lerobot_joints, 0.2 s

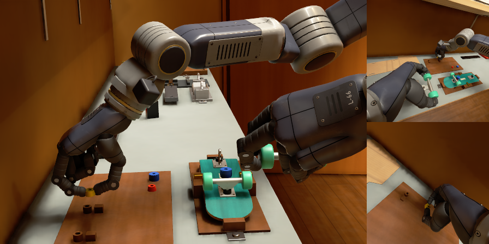R joints 0 64 -60 44 33 -56 29, 684 7 34, 0 0 -100, 97 23 0, 3, tips 17 33 106, 18 58 108, 7 45 63, -10 42 56, -22 42 51. L joints -84 -11 102 129 49 -85 27, 407 150 149, 10 -70 -71, -99 -14 0, 68, tips 15 -6 124, 24 -89 126, 6 -90 125, -10 -43 56, -22 -42 51. Torso joints 559. Base. Camera 466 702 331, 11 -96 -26, -99 -10 -3
{"right_j1.pos": 0.0, "right_j2.pos": 63.6, "right_j3.pos": -59.8, "right_j4.pos": 44.4, "right_j5.pos": 33.3, "right_j6.pos": -56.4, "right_j7.pos": 29.4, "right_grip.pos": 3, "right_thumb_x.pos": 17.3, "right_thumb_y.pos": 33.4, "right_thumb_z.pos": 106.4, "right_index_x.pos": 18.3, "right_index_y.pos": 57.9, "right_index_z.pos": 108.0, "right_middle_x.pos": 6.5, "right_middle_y.pos": 45.1, "right_middle_z.pos": 62.8, "right_ring_x.pos": -10.1, "right_ring_y.pos": 41.9, "right_ring_z.pos": 56.1, "right_little_x.pos": -21.9, "right_little_y.pos": 41.7, "right_little_z.pos": 50.9, "left_j1.pos": -84.3, "left_j2.pos": -10.6, "left_j3.pos": 102.2, "left_j4.pos": 128.7, "left_j5.pos": 49.0, "left_j6.pos": -85.0, "left_j7.pos": 26.6, "left_grip.pos": 71, "left_thumb_x.pos": 15.0, "left_thumb_y.pos": -6.4, "left_thumb_z.pos": 124.3, "left_index_x.pos": 24.0, "left_index_y.pos": -89.2, "left_index_z.pos": 125.7, "left_middle_x.pos": 5.8, "left_middle_y.pos": -89.9, "left_middle_z.pos": 125.5, "left_ring_x.pos": -10.4, "left_ring_y.pos": -42.6, "left_ring_z.pos": 56.0, "left_little_x.pos": -21.9, "left_little_y.pos": -41.9, "left_little_z.pos": 50.9, "t1.pos": 558.7, "forward.pos": 0.0, "left.pos": 0.0, "turn_left.pos": 0.0}

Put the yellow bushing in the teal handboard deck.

{"right_j1.pos": 5.0, "right_j2.pos": 63.1, "right_j3.pos": -61.5, "right_j4.pos": 53.3, "right_j5.pos": 33.2, "right_j6.pos": -61.5, "right_j7.pos": 31.5, "right_grip.pos": 0, "right_thumb_x.pos": 18.0, "right_thumb_y.pos": 38.0, "right_thumb_z.pos": 104.6, "right_index_x.pos": 19.3, "right_index_y.pos": 52.2, "right_index_z.pos": 105.4, "right_middle_x.pos": 6.5, "right_middle_y.pos": 45.2, "right_middle_z.pos": 62.7, "right_ring_x.pos": -10.5, "right_ring_y.pos": 41.5, "right_ring_z.pos": 56.9, "right_little_x.pos": -21.5, "right_little_y.pos": 41.7, "right_little_z.pos": 50.8, "left_j1.pos": -84.2, "left_j2.pos": -10.4, "left_j3.pos": 102.0, "left_j4.pos": 128.7, "left_j5.pos": 48.9, "left_j6.pos": -85.0, "left_j7.pos": 26.4, "left_grip.pos": 55, "left_thumb_x.pos": 15.7, "left_thumb_y.pos": -18.6, "left_thumb_z.pos": 124.3, "left_index_x.pos": 23.0, "left_index_y.pos": -82.5, "left_index_z.pos": 125.9, "left_middle_x.pos": 5.0, "left_middle_y.pos": -85.0, "left_middle_z.pos": 125.3, "left_ring_x.pos": -10.6, "left_ring_y.pos": -42.3, "left_ring_z.pos": 56.0, "left_little_x.pos": -21.5, "left_little_y.pos": -41.9, "left_little_z.pos": 50.9, "t1.pos": 559.1, "forward.pos": 0.0, "left.pos": 0.0, "turn_left.pos": 0.0}
